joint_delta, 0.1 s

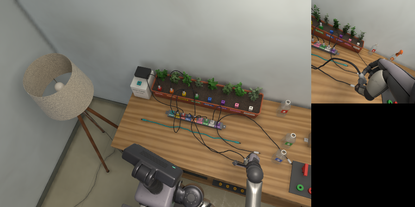R joints 107 122 88 130 89 70 -144, 335 -365 1063, 3 32 -95, 94 -34 -9, 2, tips 14 28 90, 15 49 92, 5 38 52, -8 36 47. Torso joints 820. Base. Camera -73 -231 2460, 38 27 -89, 33 -93 -15

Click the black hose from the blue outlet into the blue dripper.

R535528510494571488549498t502506498i501494497m500499501r500500500
